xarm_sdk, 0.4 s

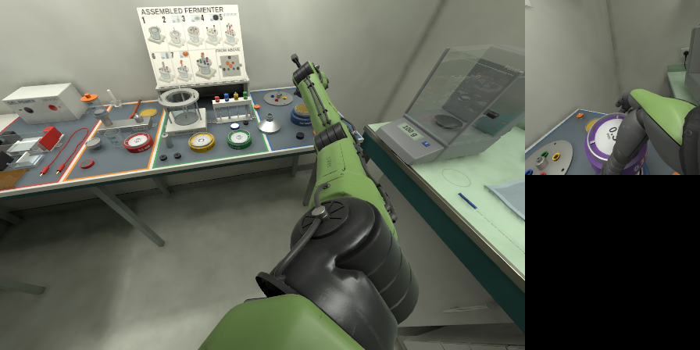R 480 -825 162, 56 -43 -71, -49 -86 14, 96, tips 8 -20 119, 21 116 118, 4 103 123, -14 99 121. Base. Camera 101 -60 517, 43 -50 -75, -76 -65 0
arm.set_servo_cartesian([479.8, -825.4, 162.3, 168.9, -43.9, -22.0])
arm.set_gripper_position(850)
arm.move_thumb(7.6, -19.5, 119.2)
arm.move_index(20.8, 115.7, 117.8)
arm.move_middle(3.5, 102.9, 123.4)
arm.move_ring(-14.1, 99.0, 120.7)
base.move(0.0, 0.0, 0.0)

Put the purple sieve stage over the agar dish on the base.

arm.set_servo_cartesian([482.4, -829.1, 118.0, 168.3, -44.1, -19.8])
arm.move_thumb(4.5, -10.3, 121.5)
arm.move_index(20.7, 115.9, 117.7)
arm.move_middle(4.1, 96.7, 123.7)
arm.move_ring(-12.9, 86.9, 121.4)
